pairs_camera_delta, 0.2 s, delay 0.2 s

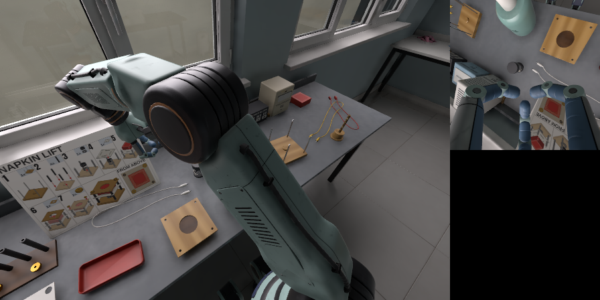R -220 -9 606, 39 52 76, -82 58 3, 19, tips 0 -18 132, 15 9 132, -15 9 132. Base. Camera 720, 0 -68 -74

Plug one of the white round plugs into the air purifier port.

position x=+10 y=+53 z=+50 rotation rx=+1.4 ry=+2.8 rz=-1.2 thumb thumb_x=+0 thumb_y=+0 thumb_z=+0 index index_x=+0 index_y=+0 index_z=+0 middle middle_x=+0 middle_y=+0 middle_z=+0
